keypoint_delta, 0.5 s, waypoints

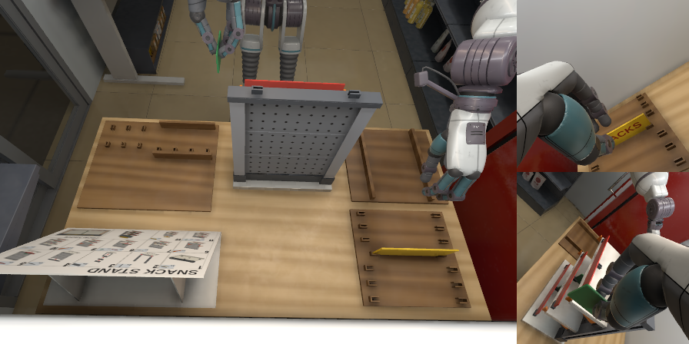R -66 400 509, 4 96 -27, 100 -4 0, 0, tips 22 48 153, 30 67 155, 6 67 154. L 403 538 262, 1 99 -14, 1 14 99, 14, tips 21 -40 153, 29 -75 155, 6 -75 154. Base. Camera 1639, 4 89 46, 100 -4 0

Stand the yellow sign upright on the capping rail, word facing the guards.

R618489469499499497508498498t502516494i499490496m500495497 L532585412501501505500500496t500500500m500500500 B500500500
